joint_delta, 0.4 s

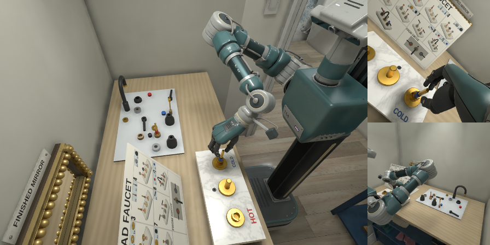R joints 118 16 -102 129 71 -79 107, 392 87 137, 1 0 -100, 99 17 1, 22, tips 15 28 124, 24 66 126, 6 65 126, -10 40 66, -22 39 59. Torso joints 578. Base. Camera 566 456 717, -7 -67 -74, -99 12 -2

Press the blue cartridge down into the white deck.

R464485458508436508538499t501500501i500500500m500500500r500500499l500500500 B500500500
